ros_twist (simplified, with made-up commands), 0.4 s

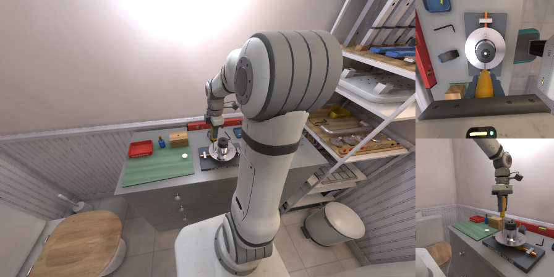R 480 -43 197, 0 0 -100, -100 2 0, 27. Base. Camera 2 127 664, 68 -20 -70, -28 -96 0

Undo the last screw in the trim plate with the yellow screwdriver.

twist: {linear: {x: 0.000, y: 0.002, z: -0.015}, angular: {x: -0.01, y: 0.01, z: -0.07}}
gripper: {position: 0.000}
cmd_vel: {linear: {x: 0.000, y: 0.000}, angular: {z: 0.000}}
